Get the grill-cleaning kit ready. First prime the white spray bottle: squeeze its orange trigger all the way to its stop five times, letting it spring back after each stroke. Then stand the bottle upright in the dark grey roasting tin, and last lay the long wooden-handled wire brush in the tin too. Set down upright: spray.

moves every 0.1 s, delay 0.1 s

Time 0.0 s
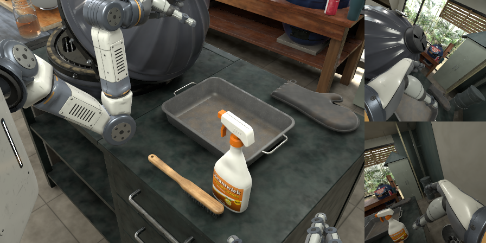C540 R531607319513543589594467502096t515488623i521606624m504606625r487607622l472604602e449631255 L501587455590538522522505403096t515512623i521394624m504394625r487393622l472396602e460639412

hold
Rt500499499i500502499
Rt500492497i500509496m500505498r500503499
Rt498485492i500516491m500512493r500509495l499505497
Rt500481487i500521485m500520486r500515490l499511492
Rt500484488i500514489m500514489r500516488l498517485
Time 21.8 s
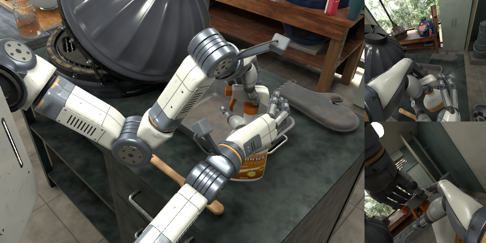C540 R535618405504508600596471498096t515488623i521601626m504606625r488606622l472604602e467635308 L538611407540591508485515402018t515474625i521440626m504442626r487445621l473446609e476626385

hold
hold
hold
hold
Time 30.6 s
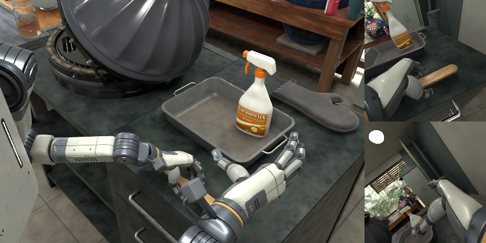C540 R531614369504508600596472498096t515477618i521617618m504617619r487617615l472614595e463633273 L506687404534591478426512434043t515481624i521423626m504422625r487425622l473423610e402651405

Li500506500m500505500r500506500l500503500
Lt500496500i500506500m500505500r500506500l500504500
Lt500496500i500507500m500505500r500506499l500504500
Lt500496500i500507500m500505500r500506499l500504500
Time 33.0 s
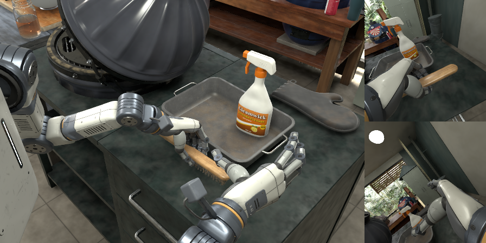C540 R531614369504507600596472498096t515477618i521617618m504617619r487617615l472614595e463633273 L510663414534591478426512434021t516474624i521435625m504440625r487442622l473442610e412649417

L519497543500501500500
L519500545500501500500
L519501545500501499500
L519501544500501499500
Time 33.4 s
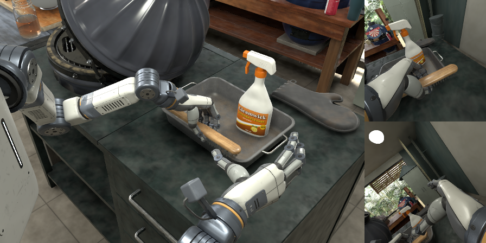C540 R532614369504508600596472498096t515477618i521617618m504617619r487617615l472614595e463633273 L518661433533592477424511436021t516474624i521435625m504440625r487442622l473442610e419644427

L519502543500501500500t499486497
L517507539
L514512534
L510514524
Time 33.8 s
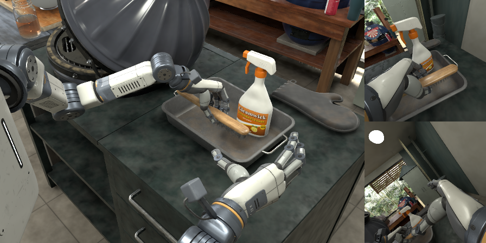C540 R532614369504508600596472498096t515477618i521617618m504617619r487617615l472614595e463633273 L526662451533591476423511437021t515474624i521435625m504440625r487442622l473442610e427639435

L506511515
L503507507
hold
hold
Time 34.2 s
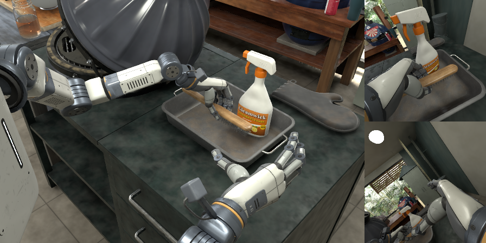C540 R532614369504508600596472498096t515477618i521617618m504617619r487617615l472614595e463633273 L529667459533591476423511437021t515474625i521435625m504440625r487442622l473442610e430637436

hold
hold
L502509498500503500500
L503520497500504500500
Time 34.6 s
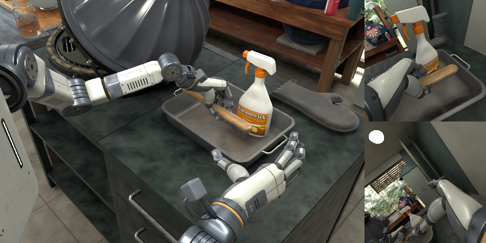C540 R531614369504508600596472498096t515477618i521617618m504617619r487617615l472614595e463633273 L529667459533591476423511437021t515474625i521435625m504440625r487442622l473442610e430637436

L503529497500503500500
L502533498
L500530499
L500523500
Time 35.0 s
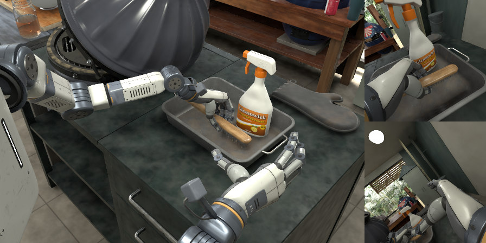C540 R532614369504508600596472498096t515477618i521617618m504617619r487617615l472614595e463633273 L531679458532591475420511440021t515474625i521435625m504440625r487442622l473442610e432639434

L500516500
L500512500
L500506500
hold
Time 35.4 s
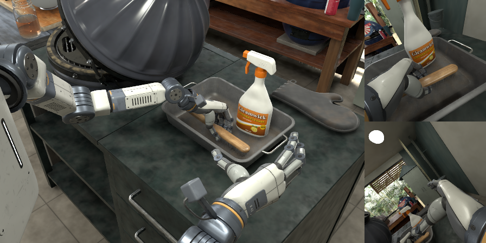C540 R531614369504508600596472498096t515477618i521617618m504617619r487617615l472614595e463633273 L531687458532591475421512440021t515474625i521436625m504440625r487442622l473442610e433640432

hold
L499503499t499490498i500505499m501503499
L498503499t499496500i500502500m500501500r500501500
Lt500501500i500499500m500499500r500499500l500499500
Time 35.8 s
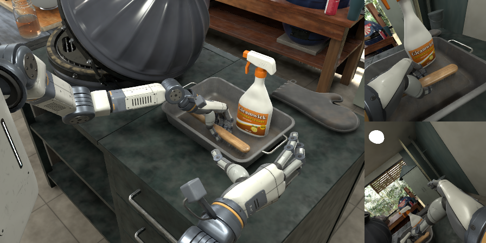C540 R531614369504507600596472498096t515477618i521617618m504617619r487617615l472614595e463633273 L531687458532591475421512440021t515474625i521436625m504440625r487442622l473442610e433640432

Lt500503500i500497500m499497500r500497500l500496500
Lt500505500i500495500m500495500r500495500l500494500
Lt500513499i500486500m500484499r500481500l499480500
Lt500509500i500489500m500485500l500481500
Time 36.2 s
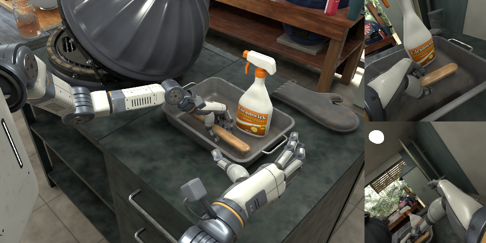C540 R532614369504508600596472498096t515477618i521617618m504617619r487617615l472614595e463633273 L530688458532591475421512440028t515477625i521432625m503437625r487439622l473438610e432640431

Lm500488500r500487499l500486499
Lr500495499
L500498500
L500489501
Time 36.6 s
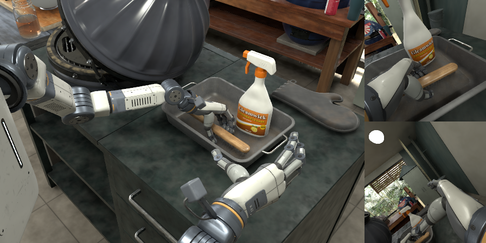C540 R531614369504508600596472498096t515477618i521617618m504617619r487617615l472614595e463633273 L530688458532591475421512440050t515486625i521421625m503421625r487421621l472419609e432640431

L499478501t500504500i500495500m500495500r500495500l500495500
L496467500500501500500t500510500i500489500m500489500r500489500l500490499
L493458498i500490500
L488456490
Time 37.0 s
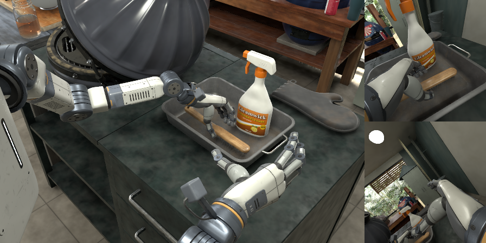C540 R531614369504507600596472498096t515477618i521617618m504617619r487617615l472614595e463633273 L530679458532591475420512441060t515491625i521416626m503415625r487415621l472412609e430639434

L482459483l500499500
L480463479
L480467479
L484476483
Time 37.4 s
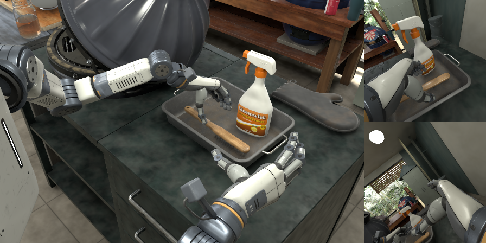C540 R531614369504507600596472498096t515477618i521617618m504617619r487617615l472614595e463633273 L523660452532591475420512441072t515496625i521410625m503410625r487410621l472408608e423637437

L489484488
L495492494
hold
L500500500500500500500
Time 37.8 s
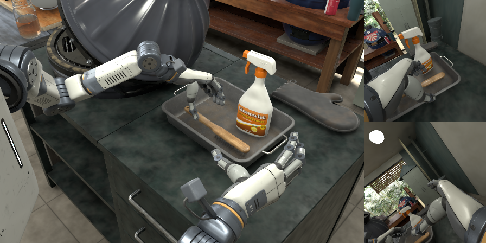C540 R531614369504507600596472498096t515477618i521617618m504617619r487617615l472614595e463633273 L517652446532591475420512441072t515496625i521410625m503410625r487410621l472408608e419637437

hold
hold
hold
hold
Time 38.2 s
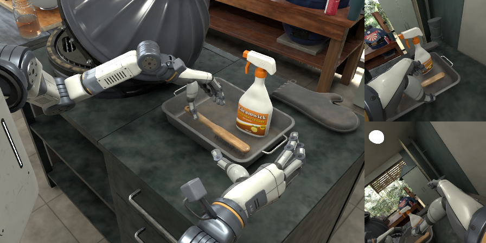C540 R531614369504508600596472498096t515477618i521617618m504617619r487617615l472614595e463633273 L517652446532591475420512441072t515496625i521410625m503410625r487410621l472408608e419637437

hold
hold
hold
hold
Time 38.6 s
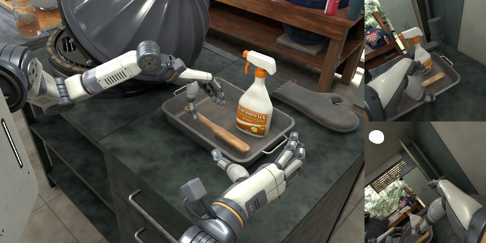C540 R531614369504507600596472498096t515477618i521617618m504617619r487617615l472614595e463633273 L517652446532591475420512441072t515496625i521410625m503410625r487410621l472408608e419637437

hold
hold
hold
hold
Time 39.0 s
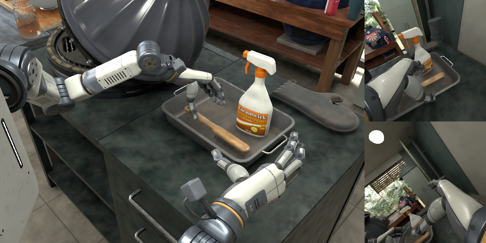C540 R531614369504507600596472498096t515477618i521617618m504617619r487617615l472614595e463633273 L517652446532591475420512441072t515496625i521410625m503410625r487410621l472408608e419637437

hold
hold
hold
hold
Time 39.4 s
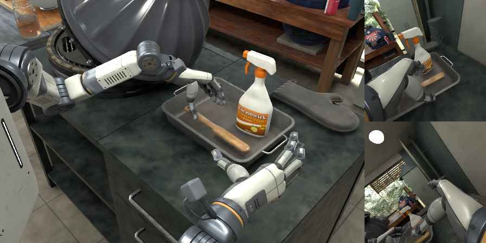C540 R531614369504508600596472498096t515477618i521617618m504617619r487617615l472614595e463633273 L517652446532591475420512441072t515496625i521410625m503410625r487410621l472408608e419637437

done
